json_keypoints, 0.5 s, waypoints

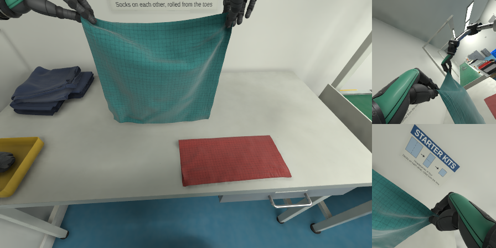R 575 -157 1193, 33 0 -94, 94 0 33, 0, tips 16 44 124, 23 51 126, 3 46 125, -12 47 122, -28 49 109. L 570 165 1201, 12 -77 -62, -5 62 -78, 0, tips 14 -49 124, 22 -54 127, 2 -47 126, -12 -47 121, -27 -49 110. Base. Head -6 41. Camera 128 -7 1319, 68 -8 -73, -10 -100 1
{"right": {"points": [534.5, -156.8, 1306.5, 565.2, -157.4, 1190.1, 584.0, -157.4, 1196.7], "thumb": [15.6, 43.7, 123.9], "index": [22.5, 51.4, 126.0], "middle": [2.6, 45.8, 124.8], "ring": [-12.1, 47.1, 121.7], "little": [-28.0, 49.2, 108.8]}, "left": {"points": [555.8, 258.2, 1275.6, 569.7, 171.6, 1193.1, 570.7, 159.2, 1208.7], "thumb": [13.6, -49.4, 123.7], "index": [22.3, -53.9, 126.7], "middle": [2.2, -46.9, 125.8], "ring": [-12.3, -46.6, 121.4], "little": [-27.3, -49.5, 109.6]}, "base": [0.0, 0.0, 0.000], "head": [-0.099, 0.720]}

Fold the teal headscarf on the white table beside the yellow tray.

{"right": {"points": [534.0, -157.7, 1306.6, 564.7, -158.3, 1190.2, 583.6, -158.2, 1196.9], "thumb": [19.2, 73.6, 107.6], "index": [18.8, 31.3, 117.4], "middle": [4.8, 38.2, 120.8], "ring": [-12.1, 47.2, 121.7], "little": [-27.9, 49.6, 108.7]}, "left": {"points": [555.4, 257.6, 1276.0, 569.2, 171.0, 1193.5, 570.2, 158.5, 1209.1], "thumb": [19.7, -80.4, 107.6], "index": [19.1, -30.5, 116.6], "middle": [4.9, -37.8, 120.5], "ring": [-12.2, -47.2, 121.1], "little": [-27.2, -49.4, 109.6]}, "base": [-13.9, 108.4, 0.000], "head": [-0.098, 0.722]}
